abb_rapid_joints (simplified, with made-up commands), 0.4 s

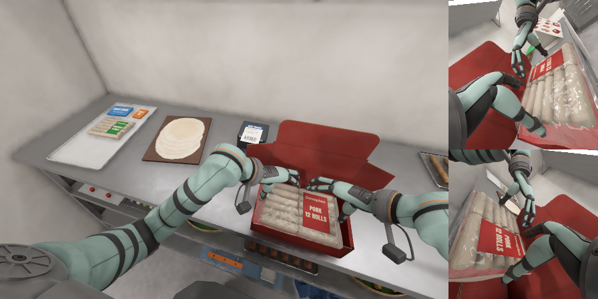R joints 23 47 -19 129 83 -74 17, 406 -131 1015, 18 25 -95, 54 79 30, 81, tips 12 -11 103, 18 89 104, 3 90 106. L joints 30 14 -27 123 64 -95 28, 406 -21 1015, 17 -25 -95, -53 79 -30, 81, tips 13 13 102, 18 -89 104, 3 -90 105. Torso joints 308. Base. Head 19 41. Camera 105 22 1441, 67 25 -70, 32 -95 -2
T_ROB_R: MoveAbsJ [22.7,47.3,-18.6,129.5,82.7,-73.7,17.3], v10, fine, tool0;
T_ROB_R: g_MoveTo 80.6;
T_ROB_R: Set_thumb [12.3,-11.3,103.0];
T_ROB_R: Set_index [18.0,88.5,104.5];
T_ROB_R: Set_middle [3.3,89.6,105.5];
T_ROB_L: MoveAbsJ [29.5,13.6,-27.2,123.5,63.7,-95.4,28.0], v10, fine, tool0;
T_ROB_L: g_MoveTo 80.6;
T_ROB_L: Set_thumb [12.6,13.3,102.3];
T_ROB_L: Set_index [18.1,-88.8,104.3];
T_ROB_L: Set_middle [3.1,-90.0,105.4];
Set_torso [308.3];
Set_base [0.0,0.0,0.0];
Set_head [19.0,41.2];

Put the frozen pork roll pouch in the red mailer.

T_ROB_R: MoveAbsJ [22.9,46.6,-19.2,130.0,81.1,-73.9,19.4], v30, fine, tool0;
T_ROB_R: g_MoveTo 72.8;
T_ROB_R: Set_thumb [27.1,14.6,106.9];
T_ROB_R: Set_index [18.1,89.5,103.7];
T_ROB_R: Set_middle [3.4,89.8,105.5];
T_ROB_L: MoveAbsJ [29.4,12.9,-27.6,123.6,62.4,-95.2,29.0], v40, fine, tool0;
T_ROB_L: g_MoveTo 75.3;
T_ROB_L: Set_thumb [27.3,-10.5,106.9];
T_ROB_L: Set_index [18.0,-89.0,104.7];
T_ROB_L: Set_middle [3.1,-90.1,105.4];
Set_base [-0.3,-13.7,0.0];
Set_head [18.8,41.3];
